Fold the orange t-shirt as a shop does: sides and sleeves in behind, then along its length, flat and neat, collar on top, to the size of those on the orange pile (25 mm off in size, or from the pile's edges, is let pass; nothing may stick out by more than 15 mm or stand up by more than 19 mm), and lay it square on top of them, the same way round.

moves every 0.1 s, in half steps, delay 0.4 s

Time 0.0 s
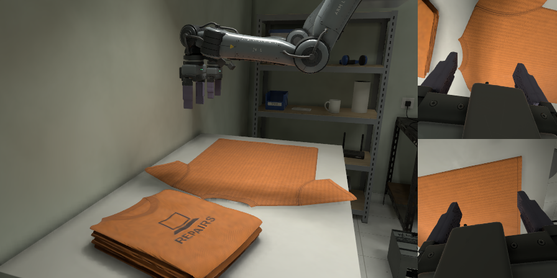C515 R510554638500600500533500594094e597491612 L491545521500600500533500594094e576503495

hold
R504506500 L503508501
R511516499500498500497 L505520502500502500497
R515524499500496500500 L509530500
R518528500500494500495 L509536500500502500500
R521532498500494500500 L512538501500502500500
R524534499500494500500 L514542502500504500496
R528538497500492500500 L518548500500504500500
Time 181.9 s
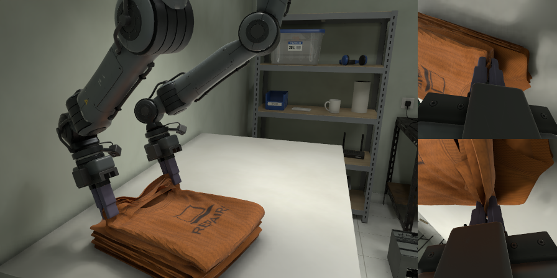C515 R480592468533592478424540551008e535490468 L448592421534591477424541551007e482489382

hold
hold
hold
hold
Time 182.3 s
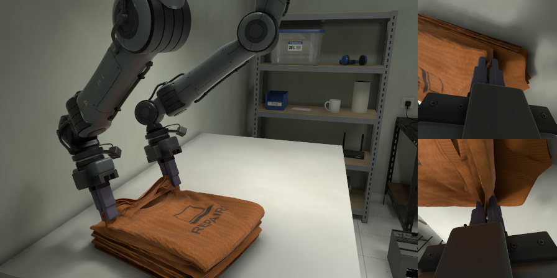C515 R479594469532592478424539552008e534490469 L447594421533592477424540551007e481489383

hold
R498500501500498500506 L500500500501500502505
R496502505 L496504505
R490506507501500502504 L492508506501500502505
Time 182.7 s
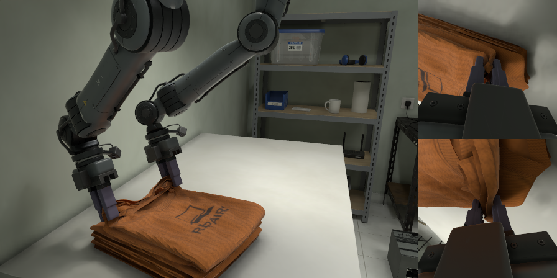C515 R479594469532592478424538552020e534490469 L447594421533592477424540551020e481488384

R487508509502500504500 L487506509502500504500
R487506509503500505504 L488506506502500504503
R488506508 L488506508504500503500
R488506508502500504500 L488506508504500503500
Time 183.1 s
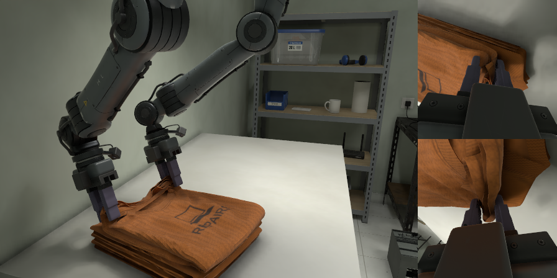C515 R479594469532592479423539551030e533490469 L447595422532592478423539551030e480488384

R488504506504500503500 L487504509502500504500
R488504506 L488504508503500505500
R488504508501500502500 L488504508503500505500
R488502508502500504503 L488502506503500505503
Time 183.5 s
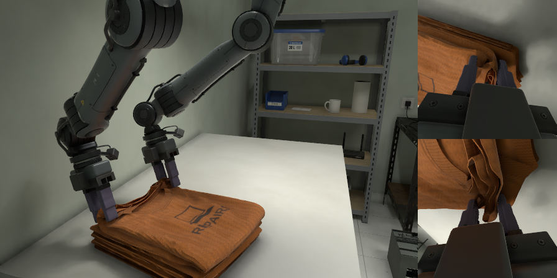C515 R476596471529593480422536552034e531489471 L444596424530593480422536552033e478487386

R487502509 L487502509505500504500
R487502509501500502500 L487502509505500504500
R484502508501500502500 L485500510504500507500
R487502509502500504497 L487500509504500507497
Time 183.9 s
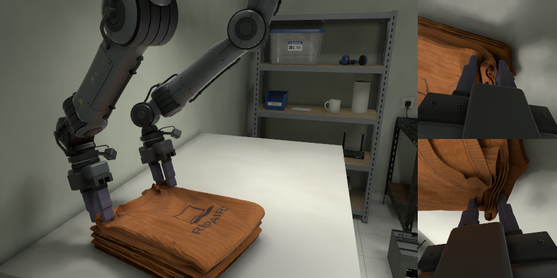C515 R473597473528594481422533552034e528488472 L441597425527595481421533552033e476486387

R487500509 L486502507504500507490
R487500509502500504500 L485500510505500506490
R481500512502500504496 L484498513505500506500
R486502512502500504500 L483500511504500507500
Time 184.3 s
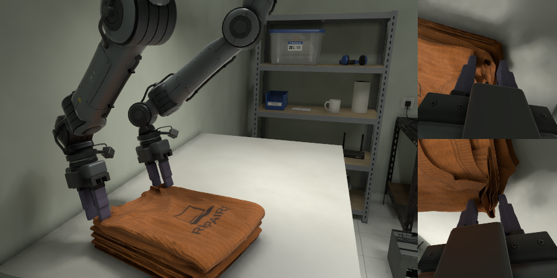C515 R470597475526595483421531553037e525487474 L438597428523596484420528553036e475486387

R485500510502500504503 L483500511504500507508
R487498509504500503500 L487498509505500506500
R488498506505500504500 L490500507505500506500
R490500507 L491500505503500505500
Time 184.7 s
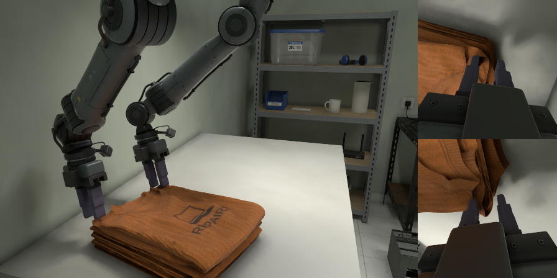C515 R467597477524596484420529553033e522486475 L435597430518598488419522554026e475486387

R496498505502500504500 L494496505503500505500e503504487
R495490503503500505500 L496490505503500505500
R500482500503500505500 L499482498502500504500
R499474503503500505500 L502474499503500501500
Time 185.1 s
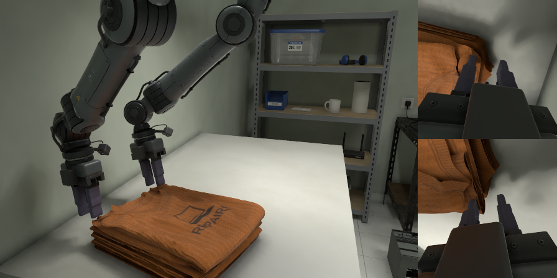C515 R464597479521597486419525554033e521485476 L432597431513599491418516555036e475486387

R498466501505500506500 L498466501503500501500
R500464500505500506500 L500466500501500502500
R502478499 L500480500
hold
